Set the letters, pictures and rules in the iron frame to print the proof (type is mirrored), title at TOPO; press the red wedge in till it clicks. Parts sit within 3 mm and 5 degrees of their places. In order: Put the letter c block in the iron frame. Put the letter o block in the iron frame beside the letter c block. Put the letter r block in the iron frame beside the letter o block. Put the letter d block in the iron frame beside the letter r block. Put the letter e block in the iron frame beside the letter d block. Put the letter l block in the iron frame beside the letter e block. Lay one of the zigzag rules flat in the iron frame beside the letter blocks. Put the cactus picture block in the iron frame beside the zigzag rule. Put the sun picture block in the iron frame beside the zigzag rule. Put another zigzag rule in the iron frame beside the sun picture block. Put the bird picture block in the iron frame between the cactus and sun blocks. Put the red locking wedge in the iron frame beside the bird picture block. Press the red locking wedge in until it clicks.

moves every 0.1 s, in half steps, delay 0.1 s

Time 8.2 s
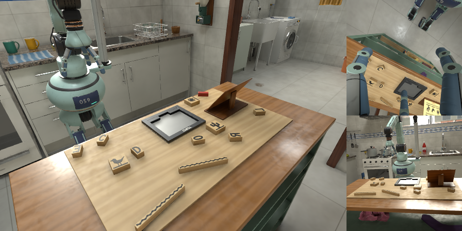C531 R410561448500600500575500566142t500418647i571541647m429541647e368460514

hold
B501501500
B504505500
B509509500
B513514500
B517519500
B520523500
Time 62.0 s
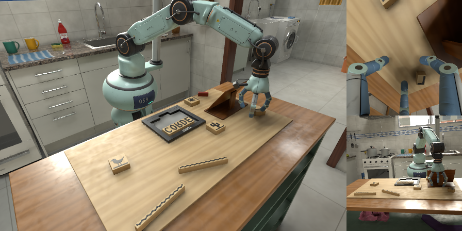C531 R584602432500600500531500595075t500454646i539523647m461523647e513512475

R569504557500438498500
R547510541500462498500
R530514526500482500500
R514510513500492500500
R506506503
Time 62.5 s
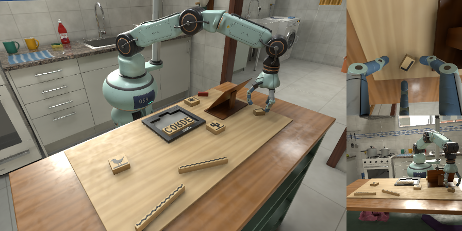C531 R598604444499600500490500600075t500454646i539523647m461523647e523522481

hold
hold
hold
R498512500t500505500i496497500m504497500
R498524498
R500530498500498500500t500505500i496497500m505497500
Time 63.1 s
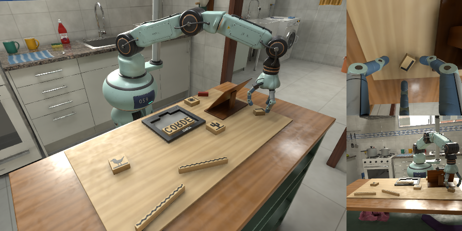C531 R598606444500600500490500599074t500455646i539523647m461523647e523523482

R500530500t500505500i496497500m505497499
R500522500t500505500i496497500m505497499
R500512500t500505500i496497500m505497500
Rt500505500i495498500m504498500
Rt500505500i495498500m504498500
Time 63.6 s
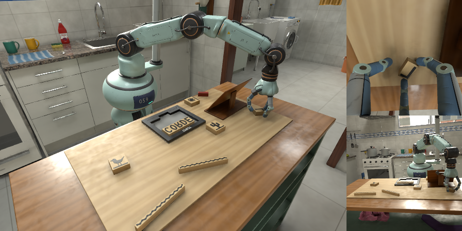C531 R598612444500600500489500599058t500463646i533519647m468518646e524526481

R500500500t500505500i495498500m504498500
Rt500505500i499500500m501500500
Rt500505500m500501500
Rt500505500
Rt500505500
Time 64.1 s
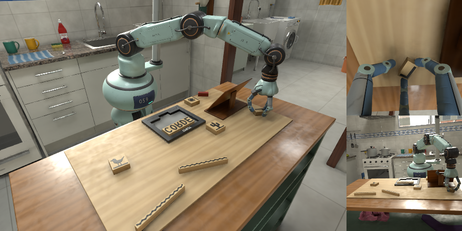C531 R598612444500600500489500599050t500471646i530517647m470517647e524526481

Rt500505500
Rt500505500m501500500
Rt500505500
Rt500504500
Rt500505500
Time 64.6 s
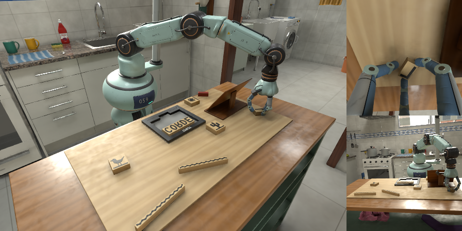C531 R598612444500600500489500599045t500478646i530517647m470517647e524526481

Rt500504500
Rt500504500
Rt500504500
Rt500504500
Rt500504500
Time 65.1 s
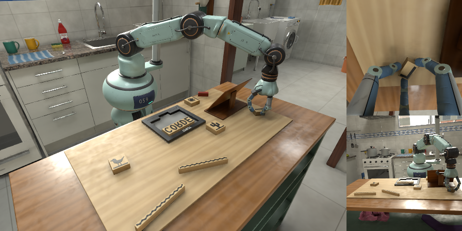C531 R598612444500600500489500599041t500485646i530517647m470517647e524526481

Rt500505500
Rt500504500
hold
Rt500502498i494496498m506497498
Rt500502498i492495498m508496498
